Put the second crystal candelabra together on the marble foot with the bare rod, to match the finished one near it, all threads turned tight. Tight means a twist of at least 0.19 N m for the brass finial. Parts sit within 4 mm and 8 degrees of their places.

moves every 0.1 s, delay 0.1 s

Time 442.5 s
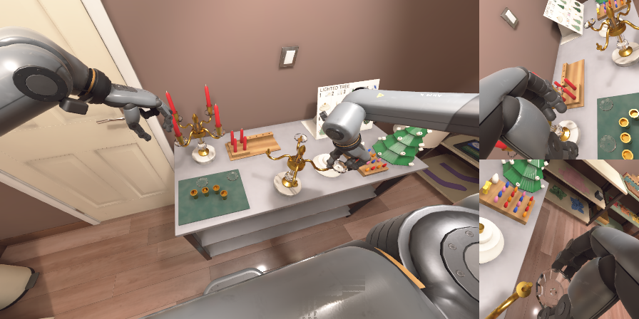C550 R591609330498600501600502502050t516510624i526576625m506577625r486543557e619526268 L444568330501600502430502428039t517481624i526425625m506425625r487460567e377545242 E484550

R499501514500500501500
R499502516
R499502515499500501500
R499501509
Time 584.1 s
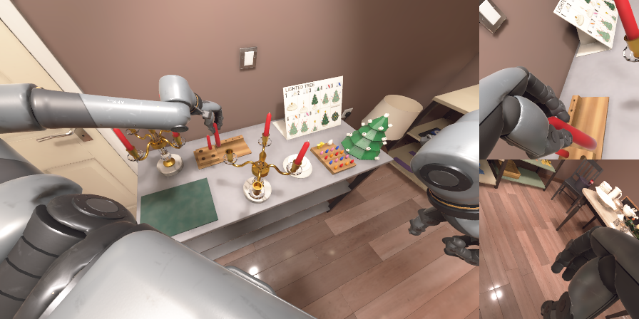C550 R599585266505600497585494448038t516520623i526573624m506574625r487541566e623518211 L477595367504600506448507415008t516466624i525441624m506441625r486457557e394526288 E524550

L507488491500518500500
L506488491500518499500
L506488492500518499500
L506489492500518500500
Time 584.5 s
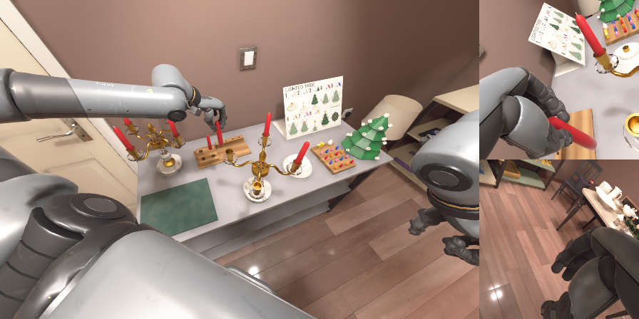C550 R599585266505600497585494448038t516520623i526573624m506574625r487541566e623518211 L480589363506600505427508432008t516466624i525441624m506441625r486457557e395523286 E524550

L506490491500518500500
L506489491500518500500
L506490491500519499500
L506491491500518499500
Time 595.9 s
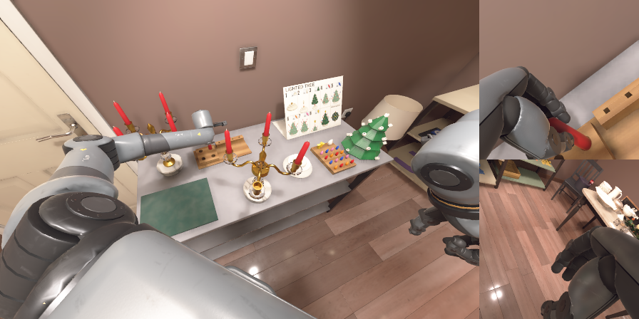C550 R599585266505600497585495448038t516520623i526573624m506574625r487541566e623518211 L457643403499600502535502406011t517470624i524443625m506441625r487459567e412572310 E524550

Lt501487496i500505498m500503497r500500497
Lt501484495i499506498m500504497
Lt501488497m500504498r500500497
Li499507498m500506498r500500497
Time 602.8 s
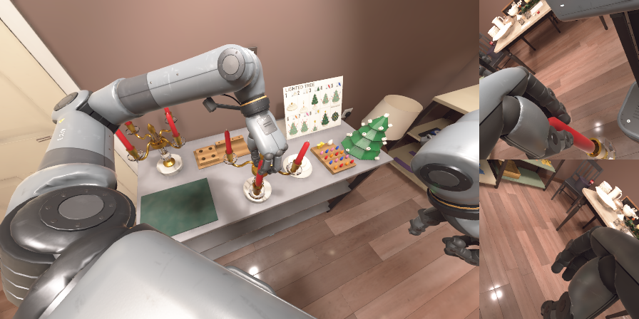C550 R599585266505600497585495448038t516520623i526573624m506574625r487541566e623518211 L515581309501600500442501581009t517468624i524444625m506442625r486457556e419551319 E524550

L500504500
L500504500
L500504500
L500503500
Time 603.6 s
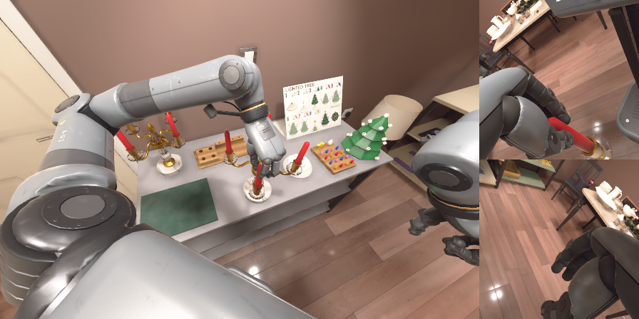C550 R599585266505600497585495448038t516520623i526573624m506574625r487541566e623518211 L515585309501600500442501581009t517468624i524444625m506442625r486457556e418553319 E524550

L500505500
L500505500
L500505500
L500505500
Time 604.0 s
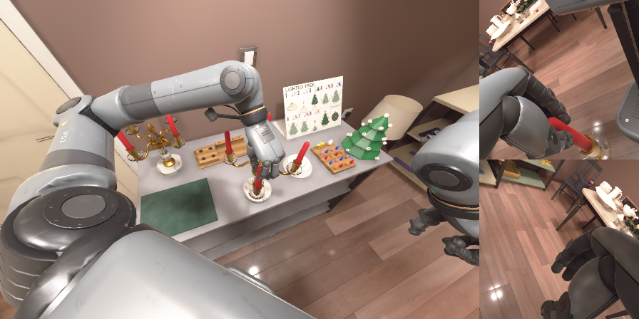C550 R599585266505600497585495448038t516520623i526573624m506574625r487541566e623518211 L515587309501600500442501581009t517468624i524444625m506442625r486457556e418554318 E524550

hold
L500500500
hold
hold
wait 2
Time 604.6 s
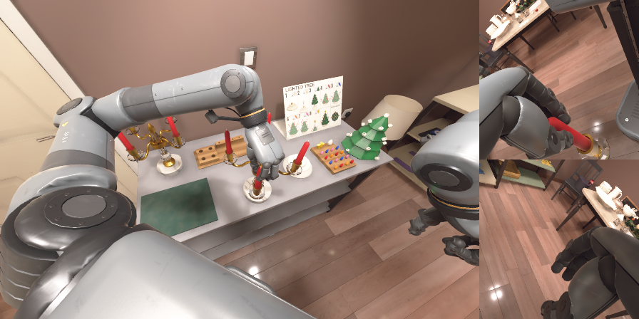C550 R599585266505600497585495448038t516520623i526573624m506574625r487541566e623518211 L515588310501600500442501581011t517469624i524442625m506441625r486457556e418554318 E524550

hold
Lt502485495i499508497
Lt501493498i500503499m500503499
Lt500501500i500499500m500499500
Lt500501500
Lt500502500i500498500m500498500
Lt500502500i500498500m500498500
Lt500504500i500496500m500496500
Lt500506500i501491500m500493500r500501504
Lt500503500r500502506
Lt500501500r500502508
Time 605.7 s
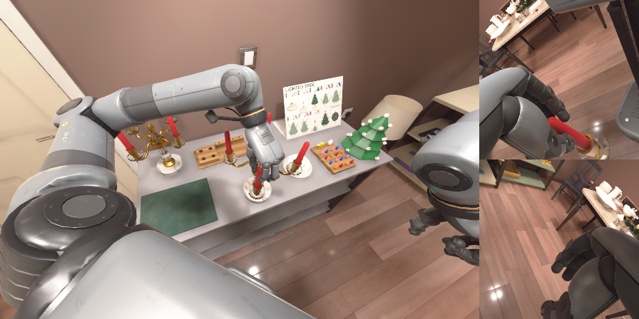C550 R599585266505600497585495448038t516520623i526573624m506574625r487541566e623518211 L515588310501600500442501581022t517474624i525436625m506435625r487458558e418554318 E524550

Lt500499500i500499500m500499500
Lr500500504
Lt500499500
L500494500
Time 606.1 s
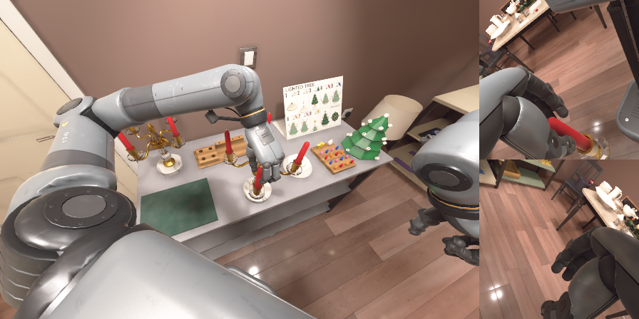C550 R599585266505600497585495448038t516520623i526573624m506574625r487541566e623518211 L515588310501600500442501581025t517474624i525433625m506433625r487460565e418554318 E524550

L500487500r500500501
L500482500
L499479499
L497479499
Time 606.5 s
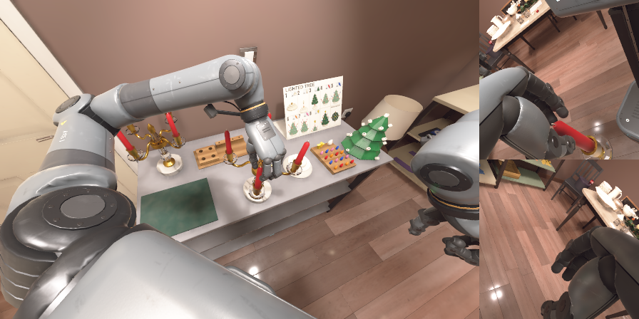C550 R599585266505600497585495448038t516520623i526573624m506574625r487541566e623518211 L515582309501600500442501581024t517474624i525433625m506433625r487460567e419552319 E524550

L493481499500500501500
L483483499
L471485498
L463487496
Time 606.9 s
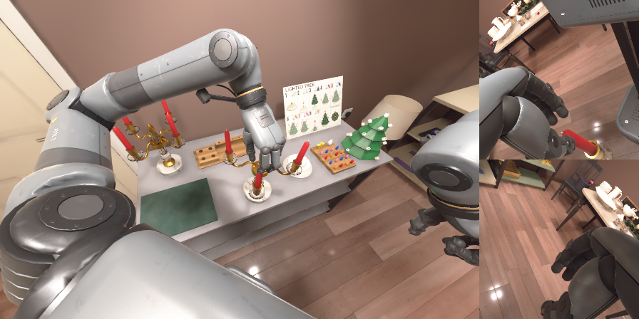C550 R599585266504600497585495448038t516520623i526573624m506574625r487541566e623518211 L510573309501600500442500581024t517474624i525433625m506433625r487460567e413547315 E524550

L460486495e465473468
L466488496e472474470
L477491497
L489496499499500501500
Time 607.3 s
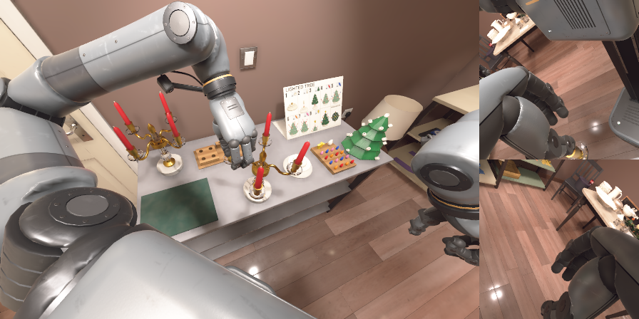C550 R600585266505600497585495447038t516520623i526573624m506574625r487541566e624518211 L495568307501600501442500581024t517474624i525433625m506433625r487460567e401537303 E524550

L496499500
hold
hold
hold
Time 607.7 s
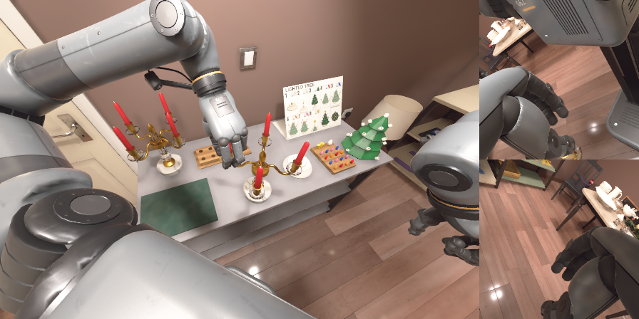C550 R599585266505600497585495448038t516520623i526573624m506574625r487541566e623518211 L493567306501600500442500581024t517474624i525433625m506433625r487460567e400536302 E524550

hold
hold
hold
hold
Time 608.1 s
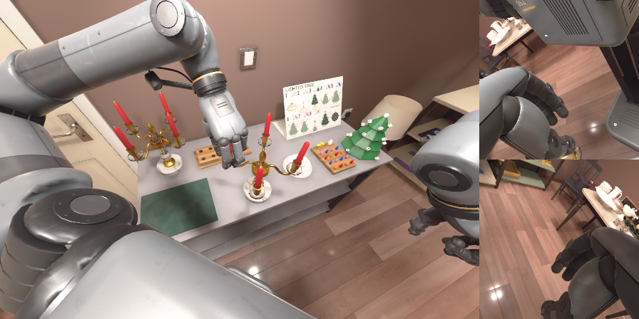C550 R599585266505600497585495448038t516520623i526573624m506574625r487541566e623518211 L493567307501600500442500581024t517474624i525433625m506433625r487460567e400536302 E524550

L500500500
hold
hold
hold
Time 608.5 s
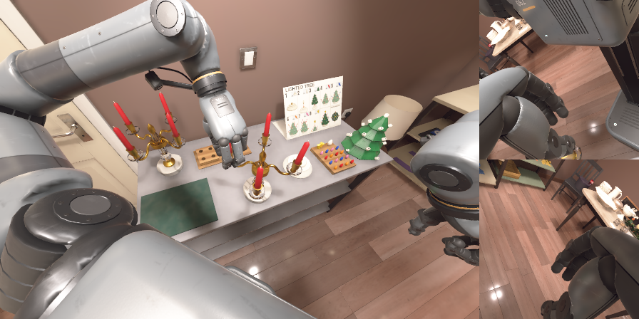C550 R599585266505600497585494448038t516520623i526573624m506574625r487541566e623518211 L493567307501600500442500581024t517474624i525433625m506433625r487460567e400537302 E524550

hold
hold
hold
hold
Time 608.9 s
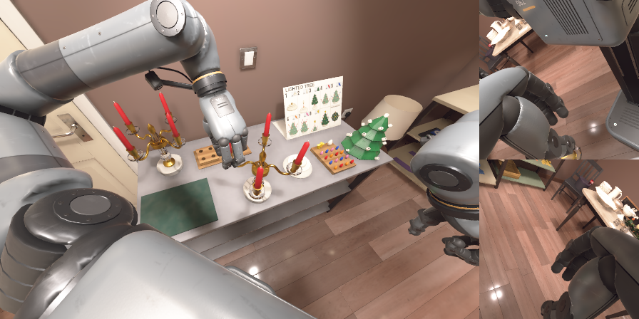C550 R599585266505600497585495448038t516520623i526573624m506574625r487541566e623518211 L493567307501600500442500581024t517474624i525433625m506433625r487460567e400537302 E524550

done
